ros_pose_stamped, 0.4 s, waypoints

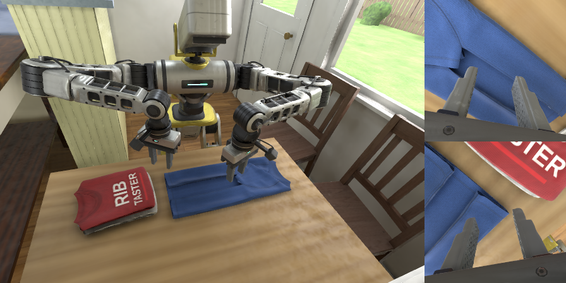R 351 -151 891, -1 0 -100, -50 -87 0, 42. L 431 69 891, 0 0 -100, 50 -87 0, 42. Base. Camera 854 -149 1395, -74 23 -64, 22 97 9
right_pose: {position: {x: 0.3513, y: -0.1509, z: 0.8913}, orientation: {x: 0.966, y: -0.259, z: -0.003, w: 0.000}}
right_gripper: {position: 0.0415}
left_pose: {position: {x: 0.4315, y: 0.0693, z: 0.8905}, orientation: {x: -0.966, y: -0.258, z: 0.000, w: 0.000}}
left_gripper: {position: 0.0424}
base: {forward: 0.0000, left: 0.0000, turn_left: 0.000}

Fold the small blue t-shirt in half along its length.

right_pose: {position: {x: 0.3406, y: -0.1349, z: 0.8694}, orientation: {x: 1.000, y: -0.028, z: 0.011, w: -0.001}}
left_pose: {position: {x: 0.4497, y: 0.0014, z: 0.8842}, orientation: {x: -0.994, y: -0.105, z: 0.012, w: -0.001}}
base: {forward: 0.0000, left: 0.0000, turn_left: 0.001}
